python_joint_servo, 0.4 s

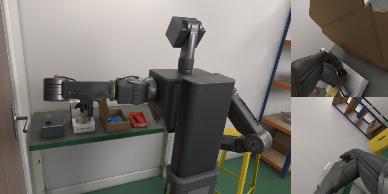R joints -56 15 -7 128 63 43 35, 289 -261 90, 96 28 5, 28 -96 4, 81, tips 13 -10 103, 18 89 104, 3 90 105, -11 90 102, -24 88 86. L joints 93 79 -113 114 65 -36 27, 483 326 99, 0 0 -100, -94 34 0, 21, tips 13 -22 105, 20 -56 105, 6 -56 105, -8 -34 55, -18 -32 50. Torso joints 720. Base. Camera -691 529 653, 85 -40 -34, -40 -91 8
right.servo_j([-0.982, 0.270, -0.123, 2.228, 1.104, 0.755, 0.611])
right.gripper.move(0.081)
right.move_thumb(0.013, -0.010, 0.103)
right.move_index(0.018, 0.089, 0.104)
right.move_middle(0.003, 0.090, 0.105)
right.move_ring(-0.011, 0.090, 0.102)
right.move_little(-0.024, 0.088, 0.086)
left.servo_j([1.626, 1.380, -1.978, 1.984, 1.141, -0.635, 0.464])
left.gripper.move(0.021)
left.move_thumb(0.013, -0.022, 0.105)
left.move_index(0.020, -0.056, 0.105)
left.move_middle(0.006, -0.056, 0.105)
left.move_ring(-0.008, -0.034, 0.055)
left.move_little(-0.018, -0.032, 0.050)
torso.move(0.720)
base.move(0.000, 0.000, 0.000)

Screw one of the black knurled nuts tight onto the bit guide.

right.servo_j([-0.981, 0.270, -0.123, 2.228, 1.105, 0.754, 0.610])
left.servo_j([1.622, 1.356, -1.964, 1.852, 1.664, -0.613, -0.295])
left.gripper.move(0.002)
left.move_thumb(0.015, -0.047, 0.095)
left.move_index(0.018, -0.044, 0.102)
left.move_middle(0.005, -0.045, 0.101)
left.move_ring(-0.008, -0.034, 0.052)
left.move_little(-0.017, -0.033, 0.048)
